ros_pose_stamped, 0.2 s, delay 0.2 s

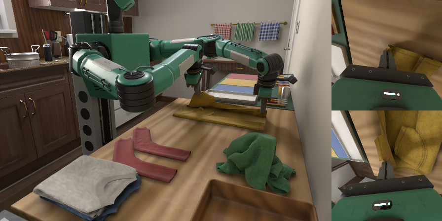R 465 40 99, 0 50 -87, -1 -87 -50, 3. L 749 66 44, -1 31 -95, 0 -95 -31, 3. Base. Camera 775 -951 352, -41 86 -32, 90 43 -1
right_pose: {position: {x: 0.4646, y: 0.0402, z: 0.0994}, orientation: {x: -0.966, y: 0.003, z: 0.001, w: 0.259}}
right_gripper: {position: 0.0032}
left_pose: {position: {x: 0.7493, y: 0.0662, z: 0.0444}, orientation: {x: -0.988, y: -0.003, z: 0.004, w: 0.155}}
left_gripper: {position: 0.0034}
base: {forward: 0.0000, left: 0.0000, turn_left: 0.000}

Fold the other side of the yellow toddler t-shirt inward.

right_pose: {position: {x: 0.4648, y: 0.0082, z: 0.0806}, orientation: {x: -0.956, y: 0.002, z: 0.001, w: 0.294}}
right_gripper: {position: 0.0028}
left_pose: {position: {x: 0.7500, y: 0.0525, z: 0.0413}, orientation: {x: -0.979, y: -0.003, z: 0.002, w: 0.205}}
left_gripper: {position: 0.0014}
base: {forward: -0.0001, left: 0.0000, turn_left: 0.000}
